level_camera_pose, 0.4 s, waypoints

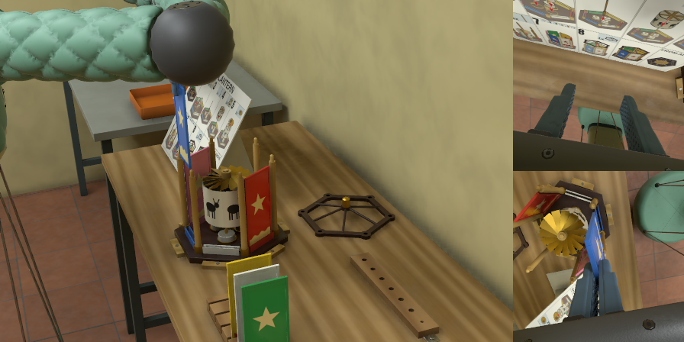R -186 538 1548, 0 100 -1, -94 0 -34, 4. L -236 648 1925, 0 100 0, 33 0 -95, 50. Base. Camera 920, -2 43 90, 100 4 0
R453635637500600499406500466004 L441662731500600500533500405050 B500500500

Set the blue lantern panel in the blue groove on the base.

R454671637500600500406500466000
